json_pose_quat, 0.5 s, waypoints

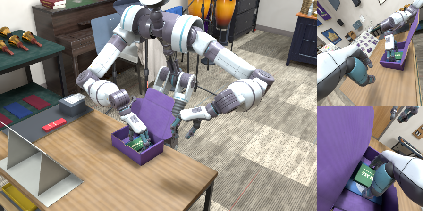R 631 235 835, 0 0 -100, 20 98 0, 90, tips 21 4 153, 30 113 155, 6 114 154. L 657 500 1019, 14 -22 -97, -54 80 -26, 30, tips 21 -33 153, 30 -83 154, 6 -83 155. Base. Camera 1652 1006 1841, -72 -46 -52, -55 83 2
{"right": {"position": [0.631, 0.235, 0.835], "rotation": [0.000, -0.102, -0.995, -0.002], "gripper": 0.090, "thumb": [0.021, 0.004, 0.153], "index": [0.030, 0.113, 0.155], "middle": [0.006, 0.114, 0.154]}, "left": {"position": [0.657, 0.500, 1.019], "rotation": [0.035, -0.286, 0.949, -0.125], "gripper": 0.030, "thumb": [0.021, -0.033, 0.153], "index": [0.030, -0.083, 0.154], "middle": [0.006, -0.083, 0.155]}, "base": [0.000, 0.000, 0.000]}

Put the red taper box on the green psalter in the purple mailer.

{"right": {"position": [0.632, 0.236, 0.865], "gripper": 0.089, "index": [0.030, 0.112, 0.155], "middle": [0.006, 0.113, 0.154]}, "left": {"position": [0.656, 0.500, 1.020], "rotation": [0.035, -0.287, 0.949, -0.124], "gripper": 0.029, "thumb": [0.022, -0.033, 0.153], "middle": [0.006, -0.084, 0.155]}}
